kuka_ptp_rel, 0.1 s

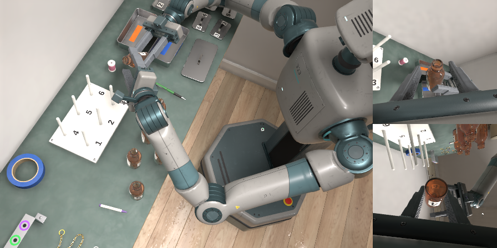R joints 17 58 -7 131 -103 35 13, 590 -234 220, 69 71 -11, -66 69 30, 47. L joints 60 4 -39 95 -103 66 51, 626 -211 251, 8 -94 -33, -32 -34 89, 70. Torso joints 579. Camera 713 433 1173, -21 -39 -90, -97 23 12

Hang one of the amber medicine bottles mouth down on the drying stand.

R: PTP_REL {A1 -0.06, A2 0.56, A3 0.15, A4 -0.97, A5 1.94, A6 -0.48, A7 -1.77}
R: GRIP(34.6)
L: PTP_REL {A1 0.04, A2 0.58, A3 0.32, A4 0.61, A5 0.41, A6 0.33, A7 0.23}
